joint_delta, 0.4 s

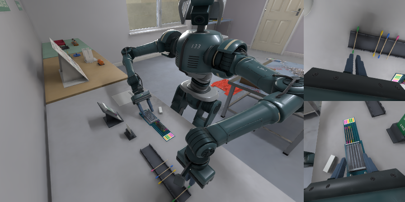R joints 76 39 -99 107 -84 37 -31, 405 6 34, -1 68 -73, 100 1 -1, 51. L joints 96 62 -110 81 -85 76 17, 498 424 53, 0 0 -100, -2 -100 0, 9. Torso joints 439. Base. Camera 718 544 558, -44 -68 -58, -83 56 -4

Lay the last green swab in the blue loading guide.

R508515501510501510499492 L500499502492501502507501 B500500500
